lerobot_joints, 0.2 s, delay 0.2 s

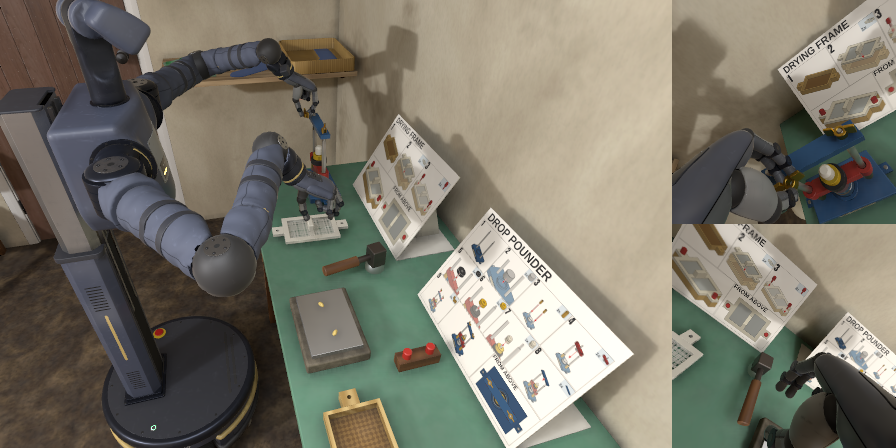R joints 91 60 -82 132 61 -84 72, 472 -200 232, 0 0 -100, 100 0 0, 41, tips 15 19 125, 24 74 125, 6 75 126, -10 41 66, -21 39 59. L joints 88 63 -70 112 66 -85 53, 549 292 281, 0 0 -100, -99 -10 0, 10, tips 15 -35 124, 24 -60 126, 6 -58 125, -10 -42 56, -22 -42 51. Torso joints 685. Base. Camera 279 -995 837, 23 76 -61, 96 -27 2
{"right_j1.pos": 90.8, "right_j2.pos": 60.1, "right_j3.pos": -81.8, "right_j4.pos": 131.5, "right_j5.pos": 60.9, "right_j6.pos": -84.2, "right_j7.pos": 71.8, "right_grip.pos": 43, "right_thumb_x.pos": 15.2, "right_thumb_y.pos": 18.7, "right_thumb_z.pos": 124.5, "right_index_x.pos": 24.2, "right_index_y.pos": 74.3, "right_index_z.pos": 125.4, "right_middle_x.pos": 6.0, "right_middle_y.pos": 74.8, "right_middle_z.pos": 125.6, "right_ring_x.pos": -10.0, "right_ring_y.pos": 40.8, "right_ring_z.pos": 65.5, "right_little_x.pos": -21.0, "right_little_y.pos": 39.2, "right_little_z.pos": 59.4, "left_j1.pos": 87.5, "left_j2.pos": 62.9, "left_j3.pos": -70.1, "left_j4.pos": 111.9, "left_j5.pos": 66.1, "left_j6.pos": -84.7, "left_j7.pos": 52.6, "left_grip.pos": 10, "left_thumb_x.pos": 14.9, "left_thumb_y.pos": -34.5, "left_thumb_z.pos": 124.4, "left_index_x.pos": 24.4, "left_index_y.pos": -60.0, "left_index_z.pos": 125.7, "left_middle_x.pos": 6.5, "left_middle_y.pos": -58.3, "left_middle_z.pos": 124.9, "left_ring_x.pos": -10.4, "left_ring_y.pos": -42.2, "left_ring_z.pos": 56.0, "left_little_x.pos": -21.9, "left_little_y.pos": -41.7, "left_little_z.pos": 51.2, "t1.pos": 684.6, "forward.pos": 0.0, "left.pos": 0.0, "turn_left.pos": 0.0}

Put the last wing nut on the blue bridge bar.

{"right_j1.pos": 90.8, "right_j2.pos": 60.2, "right_j3.pos": -81.8, "right_j4.pos": 131.6, "right_j5.pos": 61.0, "right_j6.pos": -84.1, "right_j7.pos": 71.8, "right_grip.pos": 42, "right_thumb_x.pos": 15.3, "right_thumb_y.pos": 18.7, "right_thumb_z.pos": 124.5, "right_index_x.pos": 24.1, "right_index_y.pos": 74.3, "right_index_z.pos": 125.4, "right_middle_x.pos": 6.0, "right_middle_y.pos": 75.6, "right_middle_z.pos": 125.6, "right_ring_x.pos": -10.0, "right_ring_y.pos": 40.7, "right_ring_z.pos": 65.6, "right_little_x.pos": -20.7, "right_little_y.pos": 39.2, "right_little_z.pos": 59.4, "left_j1.pos": 88.1, "left_j2.pos": 60.8, "left_j3.pos": -69.9, "left_j4.pos": 101.7, "left_j5.pos": 63.5, "left_j6.pos": -85.3, "left_j7.pos": 50.6, "left_grip.pos": 0, "left_thumb_x.pos": 17.9, "left_thumb_y.pos": -48.6, "left_thumb_z.pos": 120.5, "left_index_x.pos": 22.3, "left_index_y.pos": -50.9, "left_index_z.pos": 122.6, "left_middle_x.pos": 5.5, "left_middle_y.pos": -53.3, "left_middle_z.pos": 122.9, "left_ring_x.pos": -10.6, "left_ring_y.pos": -42.4, "left_ring_z.pos": 55.6, "left_little_x.pos": -21.2, "left_little_y.pos": -40.8, "left_little_z.pos": 52.0, "t1.pos": 684.6, "forward.pos": 0.0, "left.pos": 0.0, "turn_left.pos": 0.0}
